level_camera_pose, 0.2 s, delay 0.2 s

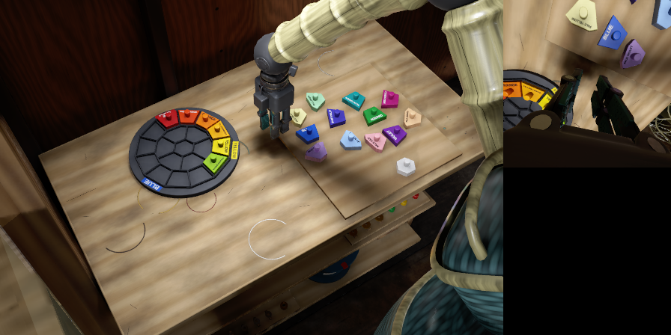R 17 1085 908, 0 100 0, 61 0 -79, 28. Base. Camera 1188, -3 81 58, 100 4 0
R504771477500600500561500421028 B500500500

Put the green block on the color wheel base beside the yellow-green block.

R526771485500600500574500433028
